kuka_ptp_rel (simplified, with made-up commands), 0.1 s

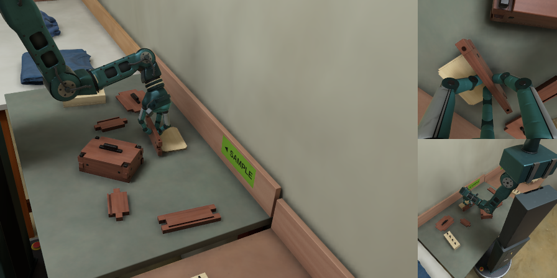R joints -32 11 91 -37 -92 -112, 429 142 56, -6 -1 -100, -75 67 3, 18, tips 0 -17 151, 17 10 152, -13 8 151. Torso joints 811. Base. Camera 513 -1072 860, 7 82 -56, 100 -4 7

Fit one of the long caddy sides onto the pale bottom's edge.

PTP_REL {A1 -0.03, A2 0.13, A3 -0.69, A4 -0.04, A5 0.29, A6 0.53}
GRIP(3.2)
